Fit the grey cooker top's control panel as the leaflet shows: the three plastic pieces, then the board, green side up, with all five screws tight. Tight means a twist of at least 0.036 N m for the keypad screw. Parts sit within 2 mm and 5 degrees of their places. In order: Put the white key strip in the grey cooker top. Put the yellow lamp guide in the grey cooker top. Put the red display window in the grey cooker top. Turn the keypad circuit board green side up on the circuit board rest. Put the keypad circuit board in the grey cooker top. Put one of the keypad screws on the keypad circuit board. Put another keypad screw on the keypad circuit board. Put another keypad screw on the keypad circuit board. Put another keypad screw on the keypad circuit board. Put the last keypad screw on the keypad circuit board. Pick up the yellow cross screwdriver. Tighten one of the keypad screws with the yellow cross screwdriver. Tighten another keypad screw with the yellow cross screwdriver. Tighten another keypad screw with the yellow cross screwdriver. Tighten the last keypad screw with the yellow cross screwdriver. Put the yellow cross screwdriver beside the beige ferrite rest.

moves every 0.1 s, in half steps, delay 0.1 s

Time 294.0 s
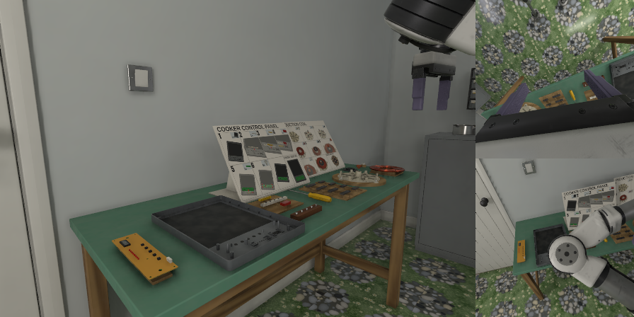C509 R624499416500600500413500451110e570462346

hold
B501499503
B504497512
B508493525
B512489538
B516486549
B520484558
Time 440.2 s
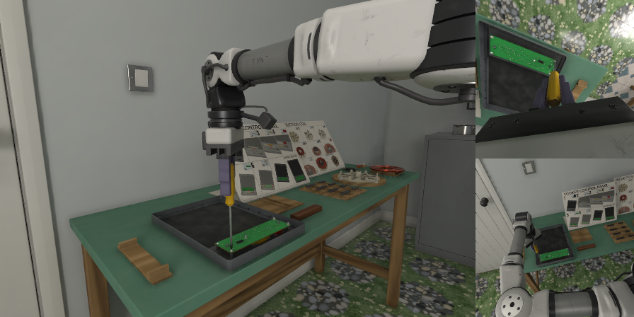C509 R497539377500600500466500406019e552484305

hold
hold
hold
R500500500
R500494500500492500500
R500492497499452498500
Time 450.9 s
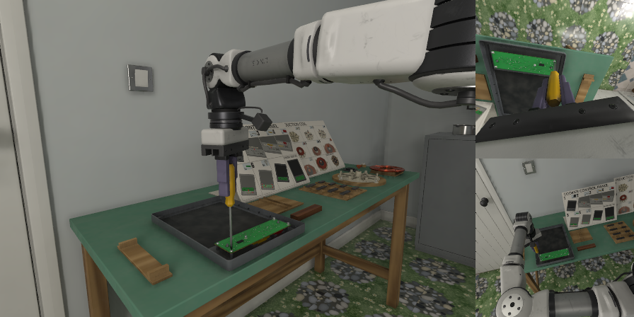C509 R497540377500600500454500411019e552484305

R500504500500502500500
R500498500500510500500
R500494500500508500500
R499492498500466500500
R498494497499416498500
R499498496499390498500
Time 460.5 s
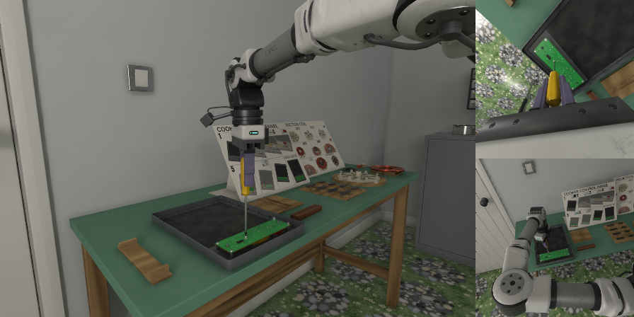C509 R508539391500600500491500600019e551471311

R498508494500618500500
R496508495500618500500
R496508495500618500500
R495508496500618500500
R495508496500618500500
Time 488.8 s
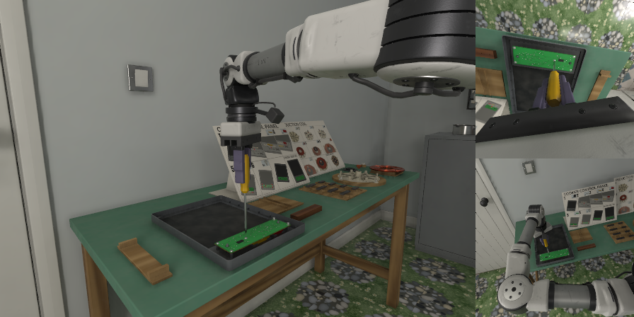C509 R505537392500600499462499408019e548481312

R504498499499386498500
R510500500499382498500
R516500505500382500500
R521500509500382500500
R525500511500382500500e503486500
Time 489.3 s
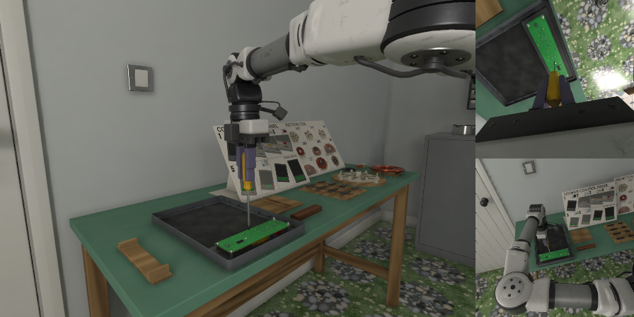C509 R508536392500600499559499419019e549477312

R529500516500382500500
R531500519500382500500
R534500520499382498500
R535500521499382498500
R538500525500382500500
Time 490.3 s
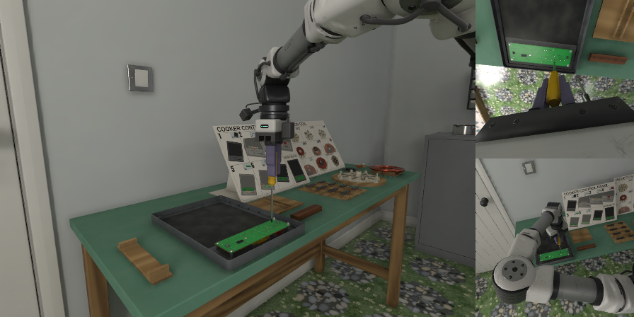C509 R525536403500600500540500592019e550462316

R526500523500382500500e490512510
R524500522498382501500e492500516
R519500519499380498500e489512513
R512500516499380498500e492502513
R507500512500382500500e498488511
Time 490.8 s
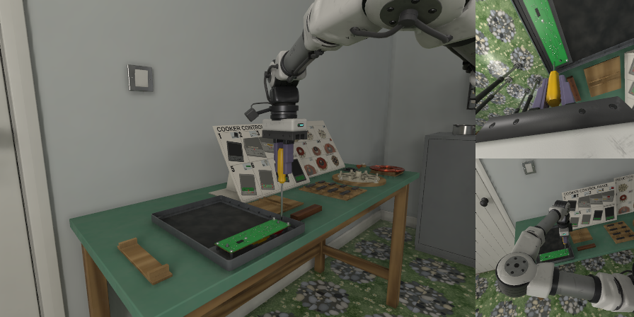C509 R531536409501600500439500579019e548465320

R504500509498390501500e502474513
R502500503498428501500
hold
hold
R500498500500500500500
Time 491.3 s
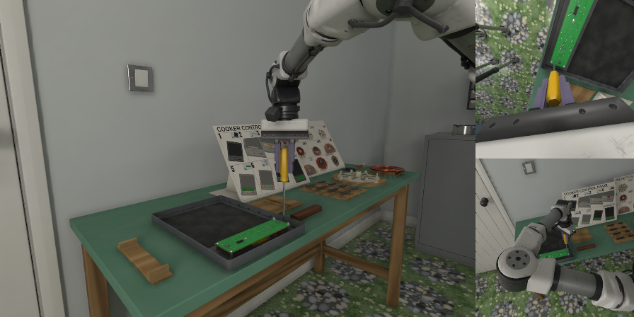C509 R532536410500600500404500528019e548461322

hold
R502500499
R510506500
R518510501
R517512503
R507510500
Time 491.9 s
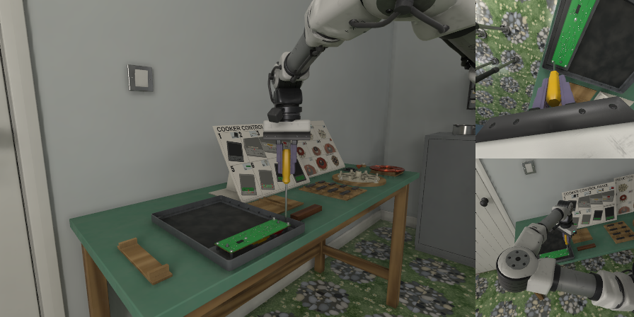C509 R534537410500600500404500528019e548461322

R502510499
R500510500502506499500
R502508499502546499500
R503508498502588499500
R503508498502612499500
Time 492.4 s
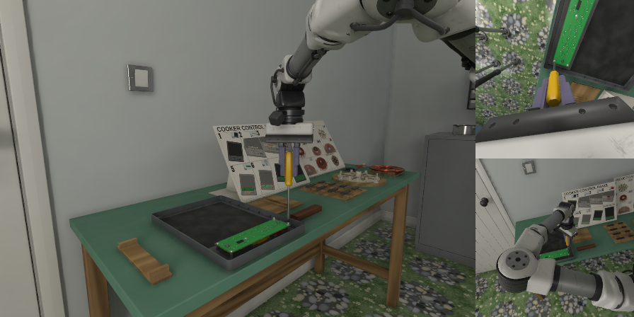C509 R535538410500600500408500539019e548462322

R504508495500618500500
R504508495500618500500
R501508494502618499500
R500508493500618497500
R498508494499618498500
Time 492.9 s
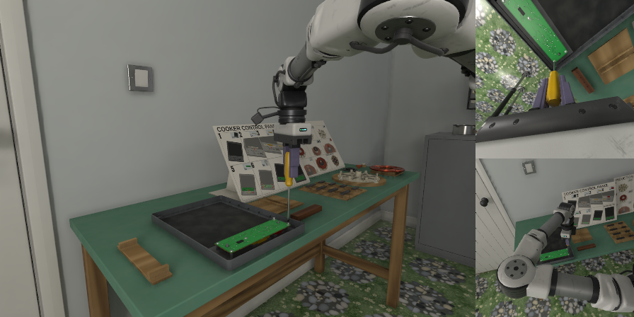C509 R536538409500600500485500599019e546469319

R498508494500618500500
R496508495500618500500
R495508494500618500500
R495508496500618500500
R493508498500618500500
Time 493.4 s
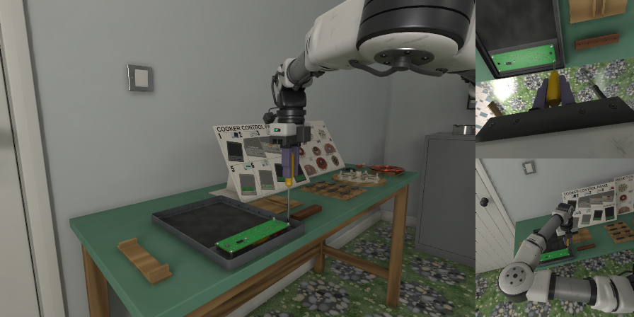C509 R535538408500600500578500563019e546476318

R493508498500618500500
R493508500500618500500
R493508500500618500500
R494508502500618500500
R494508502500618500500
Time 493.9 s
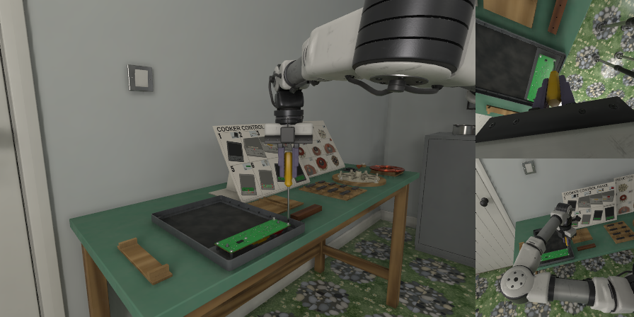C509 R534538408501600500593499464019e545481318

R495508504500620500500
R496508505500620500500
R498508504501618502500
R499508506501618502500
R501508504500618500500
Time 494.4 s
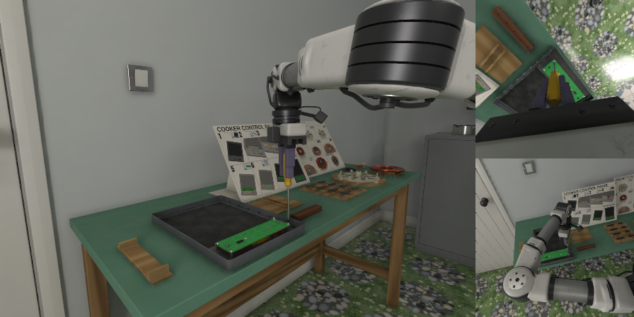C509 R533538409501600500516500401019e544485319

R501508504500618500500
R502508503500618500500
R502508503500610500500
R501508502500572500500
R500508500500530500500
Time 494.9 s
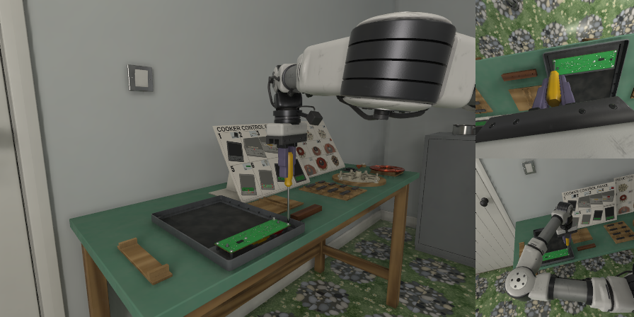C509 R534539410500600500424500435019e543488320

hold
hold
R500500500
R500494500500492500500
R499492498500450500500
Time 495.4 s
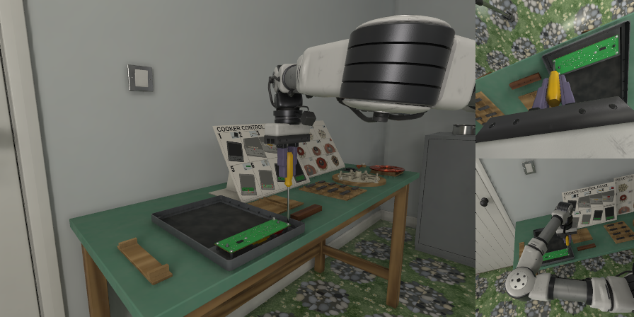C509 R534538410500600500416500445019e543488320

R498494497500404500500e502494499
R496498495497380500500
R496500495499376498500
R498500494500376500500
R501500494500376500500
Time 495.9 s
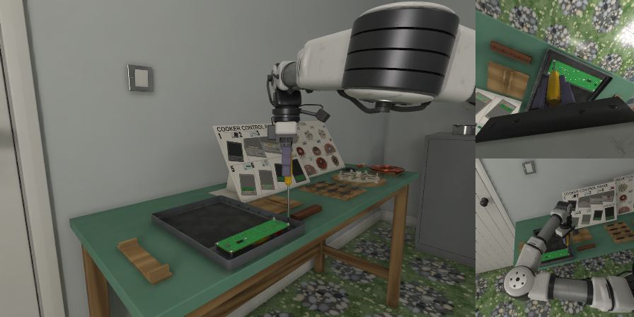C509 R533538409500600499490500401019e543485320

R501500494498374501500e504488495
R502500496500374500500
R502500496500374500500
R505500496499374498500
R506500498499376498500
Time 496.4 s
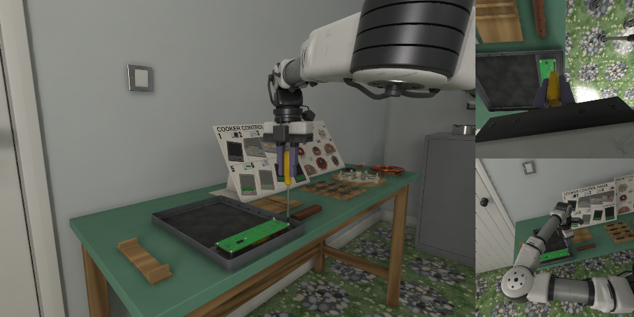C509 R533538408500600500585500447019e545481318

R507500500500376500500
R504500499498374501500
R506500501498374501500e504478502
R505500504500374500500
R505500504500374500500
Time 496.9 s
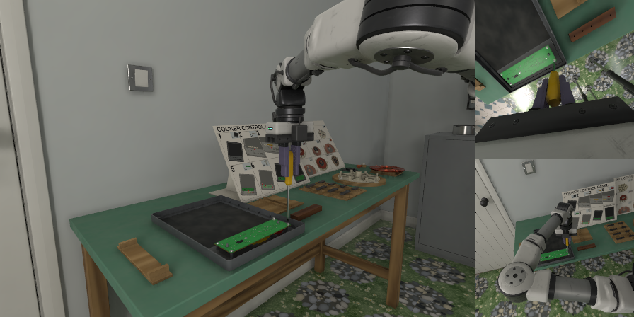C509 R535538408500600500585500553019e546475318

R502500503499374498500
R502500506500374500500e505472506
R502500506498374501500
R502500506498374501500
R499500506500376500500e504472512
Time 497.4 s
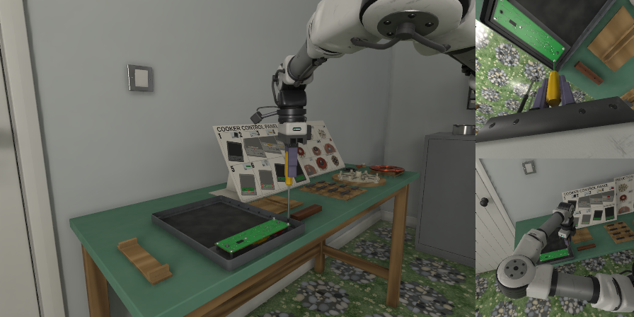C509 R536538409500600500488500599019e547468319

R496500505500384500500e496504505
R497506502499424498500e491524501
R498510501499478498500
R502508499500544500500
R504506495501596502500
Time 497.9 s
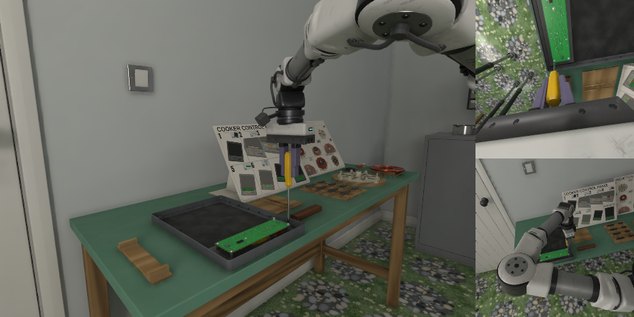C509 R535538410501600500433501574019e547467321

R502506493502622499500
R500506493502626499500
R498506494500628500500
R498508494500628500500e498518494
R496506495500628500500e499514496
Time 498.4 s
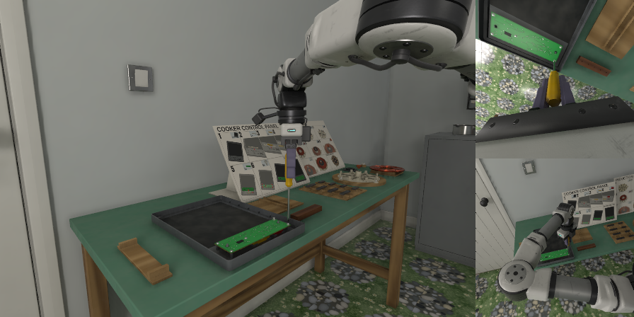C509 R536539409500600500532500595019e546473318

R496506495502628499500
R495506496502628499500
R495506496502628499500
R494506499500628500500
R494506499500628500500
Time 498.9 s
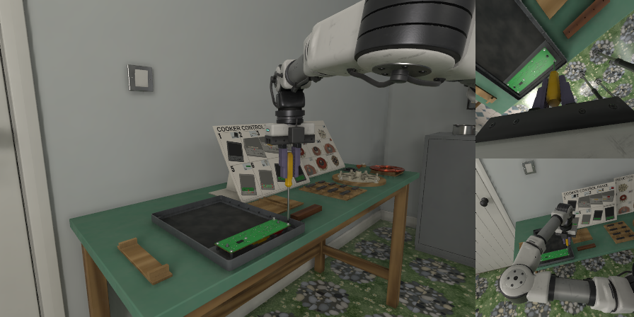C509 R534539408500600500599500513019e545478317

R494506502500628500500
R494506502502628499500
R495506504500628500500
R496506505500628500500
R498506504500628500500
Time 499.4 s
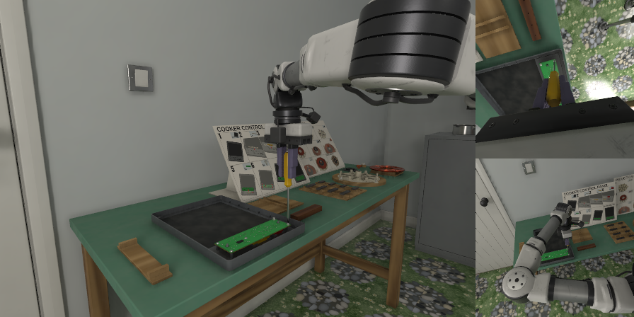C509 R533539408500600500555500417019e544483318

R498506504500628500500
R501506504500628500500
R501506504500628500500
R502506503500628500500
R502506503500620500500
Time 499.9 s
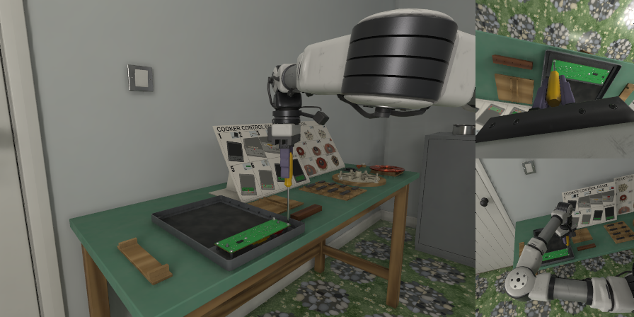C509 R533539410500600500449500414019e543487320

R503506500500580500500
hold
R500506500
hold
hold
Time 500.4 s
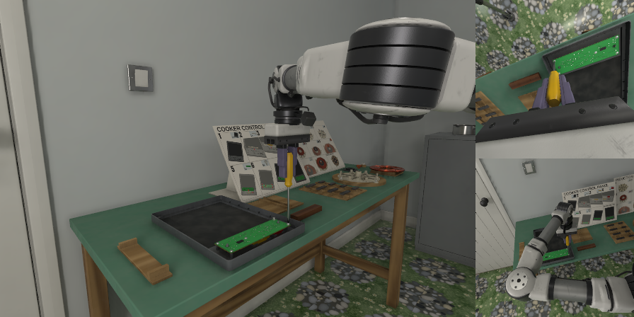C509 R534539410500600500416500445019e543489320

R499500498
R499494498500494500500
R499492498500452500500
R498494497498406501500
R496498495498380501500
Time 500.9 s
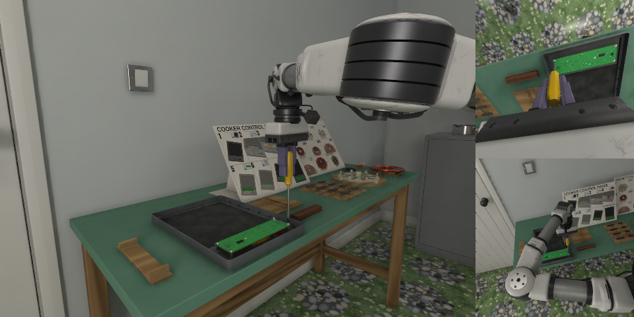C509 R533538410500600500431500428019e543488320

R496500495500376500500
R498500494500374500500
R501500494499374498500e504488495
R502500493500374500500
R502500496500374500500
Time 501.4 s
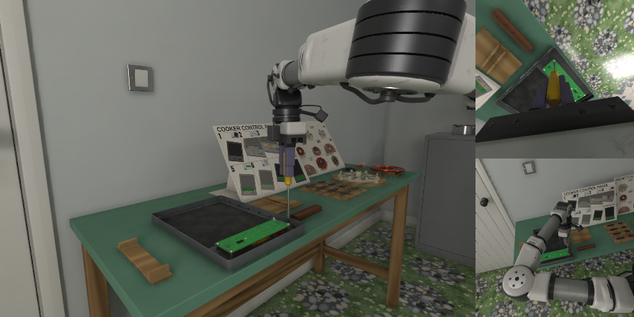C509 R533538409501600499534499406019e544483319

R504500495500376500500
R505500496500376500500e505486496
R506500498500374500500
R506500498499374498500
R506500501497374500500
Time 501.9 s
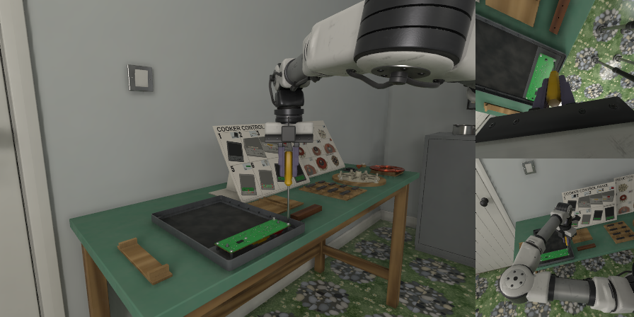C509 R534538408500600500599500489019e545478317

R504500502498374501500
R505500504498374501500e504476502
R505500504500374500500
R504500505500376500500
R504500505500376500500
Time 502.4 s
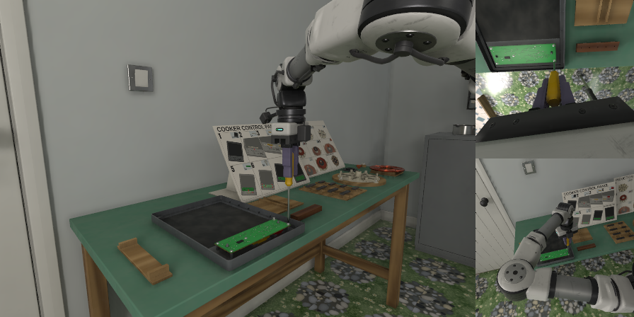C509 R535538408500600500553500585019e546472318

R502500506500374500500e504472509
R499498506498374501500
R498498507498374501500e500486510
R498500504500382500500e497508502
R500508503500424500500
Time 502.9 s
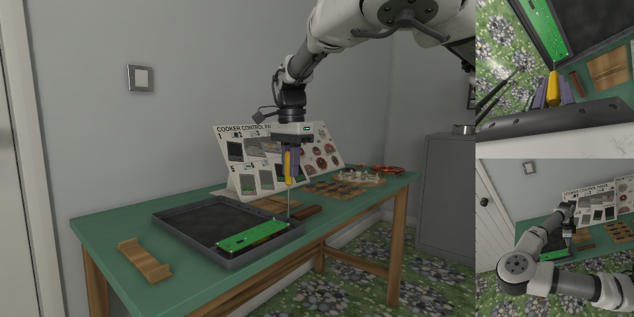C509 R535538410500600500447500585019e548464320

R500512500499478498500
R502508499500544500500
R502506496502596499500
R501506494502622499500
R501506494502628499500
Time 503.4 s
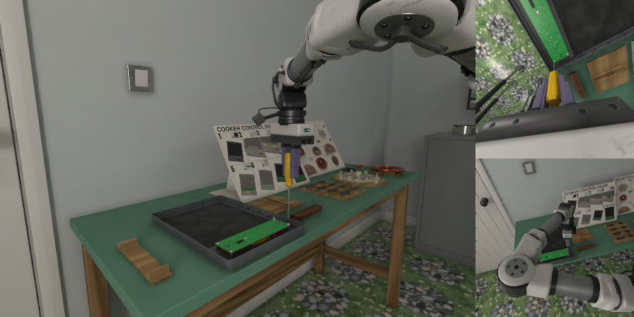C509 R536539409500600500466500594019e547468320

R500506493500628500500
R498506494500628500500e498520494
R496506495502628499500
R496506495502628499500
R495506496500628500500
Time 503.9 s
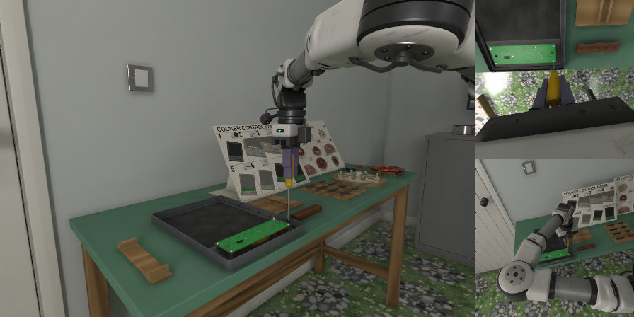C509 R535539408500600500570500572019e546474318

R493506498500628500500
R493506498500628500500
R494506499502628499500
R494506502500628500500
R494506502500628500500
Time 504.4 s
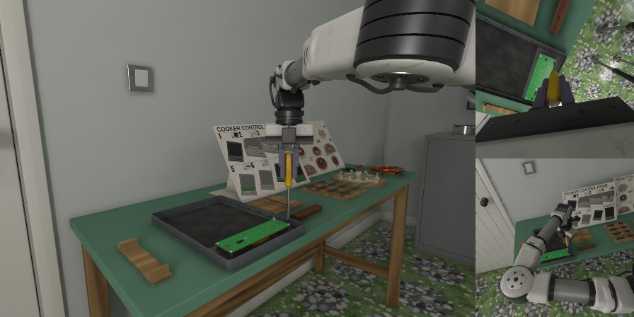C509 R534539408500600500595500469019e545480317

R495506504500628500500
R495506504500628500500
R498506504500628500500
R498506504500626500500
R501506504500628500500
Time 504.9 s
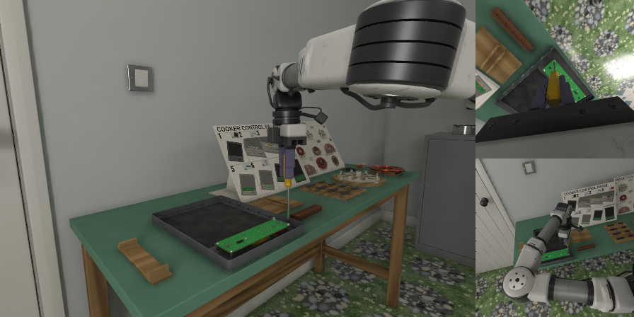C509 R533539409500600500513500401019e544484319

R501506504500628500500
R502506503500628500500
R502506503500620500500
R501506502500578500500
R500506500500532500500
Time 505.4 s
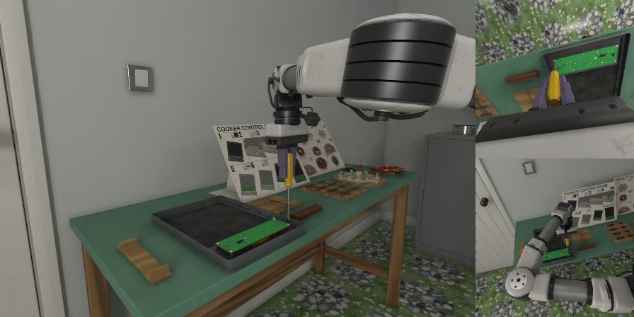C509 R534539410500600500419500441019e543488320

R500506500
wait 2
R500500500
R500494500500494500500
R499492498500452500500
R496494495498406501500
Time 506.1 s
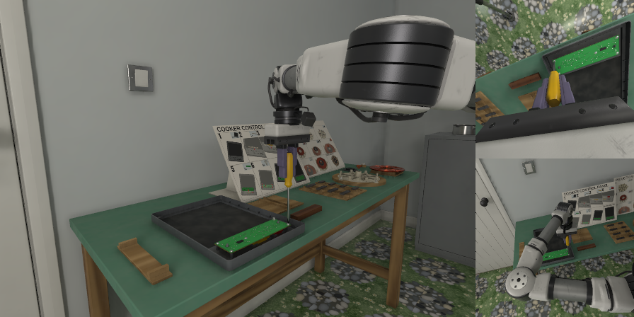C509 R534539410500600500417500444019e543488320

R496498495498380501500
R496500495500374500500
R498500494500374500500
R500500493499376498500
R502500496500376500500e504490495
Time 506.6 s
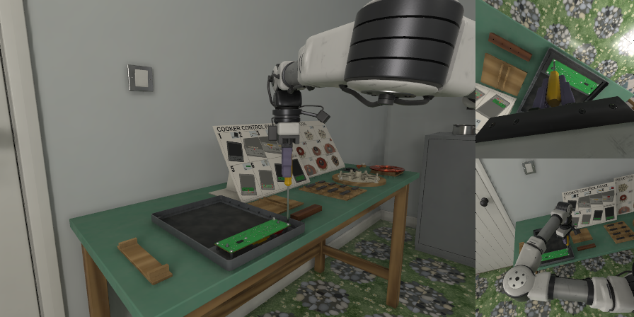C509 R533538409500600499501499400019e544483319

R502500496500374500500
R504500495500374500500
R505500496500374500500
R506500498500374500500
R506500498499374498500
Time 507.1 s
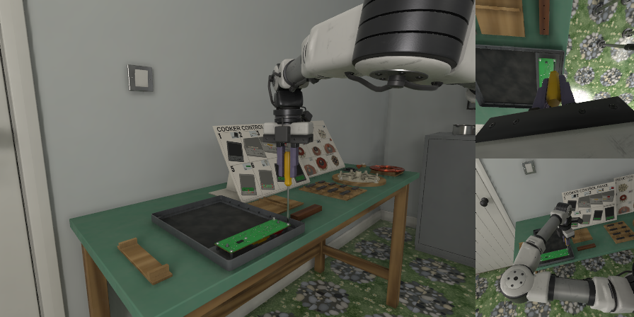C509 R534538408500600500590500457019e545479318

R504500499499374498500e504480502
R506500501498374501500
R507500502498376501500
R505498504498376501500
R502500506500374500500e505474506
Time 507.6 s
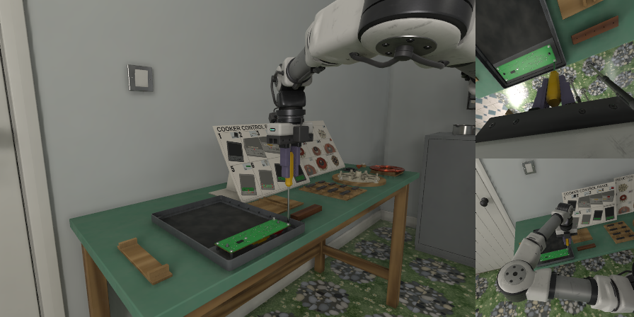C509 R535538408500600500578500563019e546472318

R502500506500374500500
R502500506500374500500
R500498507500374500500e504472512
R499500506500374500500e496502505
R498502504498384501500e494510505
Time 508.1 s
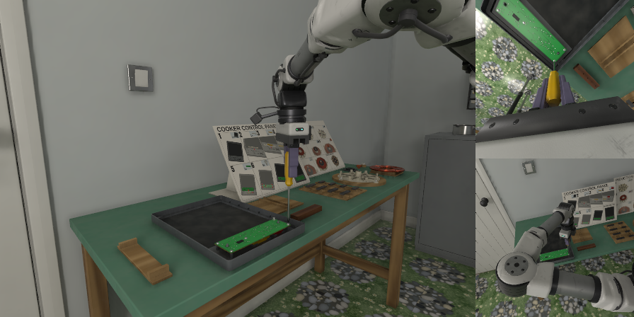C509 R536538409500600500477500597019e548464320

R498506501500424500500
R498510501500478500500
R502508499500544500500
R502506496500596500500
R501506494502622499500
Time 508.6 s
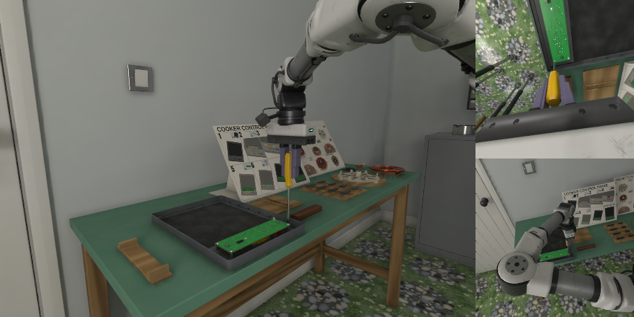C509 R535539410500600500439500579019e547466321

R500506493500626497500
R500506493500628500500
R498506494500628500500
R496506495500628500500e499512496
R496506495500628500500
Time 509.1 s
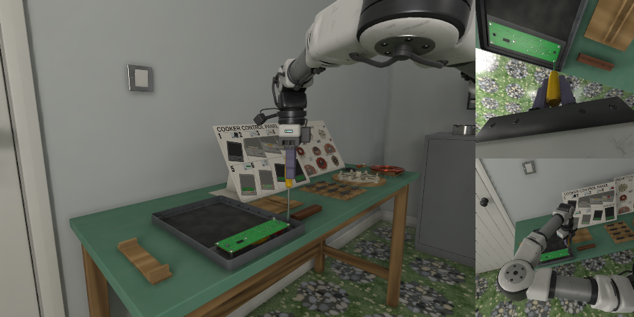C509 R535539408500600500542500591019e546473318

R495506496500628500500
R495506496500628500500
R493506498499628498500
R494506499500628500500
R493506500500628500500
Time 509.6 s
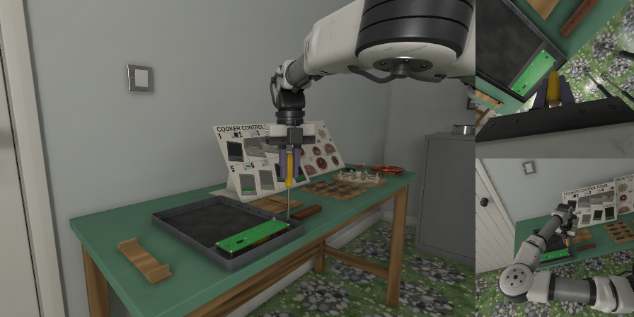C509 R534539408500600500600500502019e545477318

R494506502500628500500
R495506504500628500500
R495506504500628500500
R498506504500628500500
R498506504500628500500
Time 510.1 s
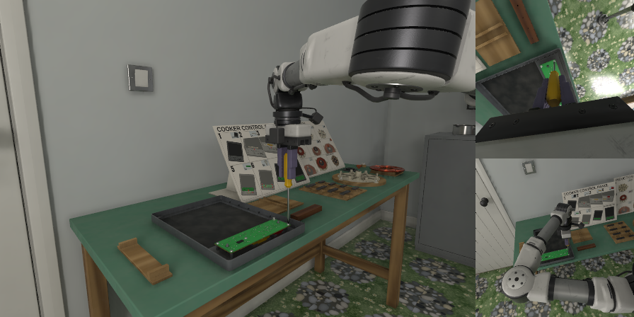C509 R533539409500600500545500411019e544483318

R501506504500628500500
R501506504500628500500
R502506503500628500500
R502506503500620500500
R501506502500578500500
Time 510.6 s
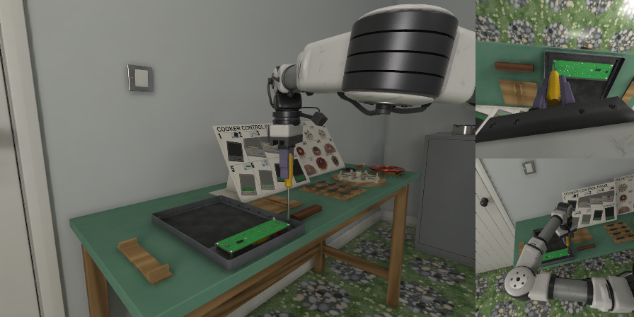C509 R533539410500600500439500421019e543486320

R500506500500532500500
R500506500
hold
hold
R500498500
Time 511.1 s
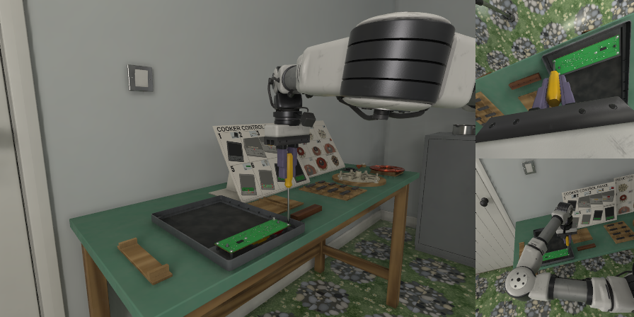C509 R534539410500600500416500446019e543487320

R500492500500494500500
R499492498500452500500
R496496495500404500500
R496500495498380501500
R496500495498376501500
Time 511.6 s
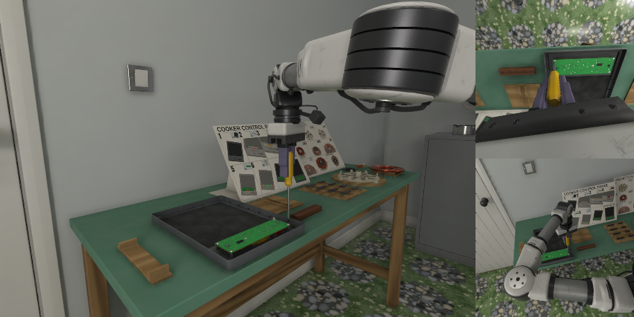C509 R533538410500600500448500415019e543485320

R499500496500374500500e504490495
R501500494500374500500
R501500494500374500500
R501500494500376500500
R504498495500376500500
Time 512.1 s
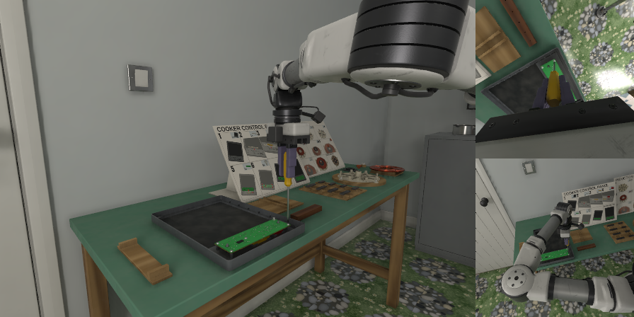C509 R533538408500600499554500416019e544481319

R505500496499374498500
R506500498499374498500
R507500500500374500500e506480498
R507500500498374501500
R506500501500374500500
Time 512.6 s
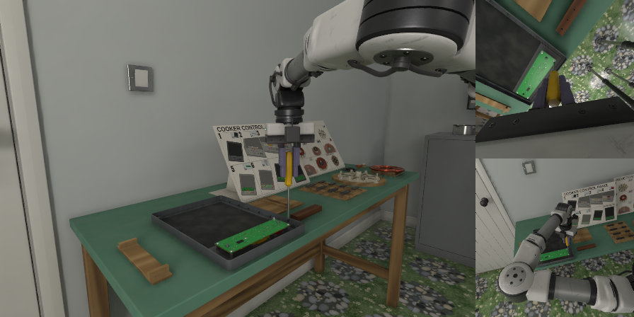C509 R534538408501600500599499512019e546475318

R504500502500374500500e505474504
R504500505500374500500
R504500505498376501500
R502500506498376501500e504470509
R502498506500374500500
